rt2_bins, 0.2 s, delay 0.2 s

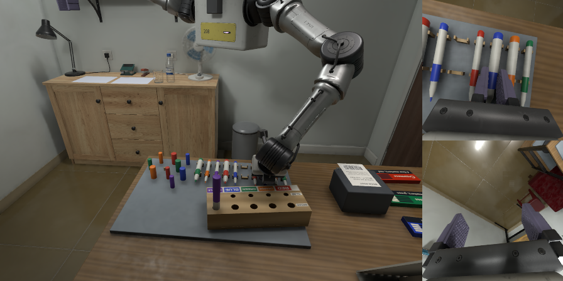R 565 -312 1305, 0 0 -100, 0 100 0, 94. L 340 460 824, -49 -41 -77, -64 77 0, 17. Camera 911 791 1279, -62 -63 -47, -71 70 0

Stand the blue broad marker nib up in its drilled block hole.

0 128 128 128 128 128 128 0 130 129 147 135 121 128 218
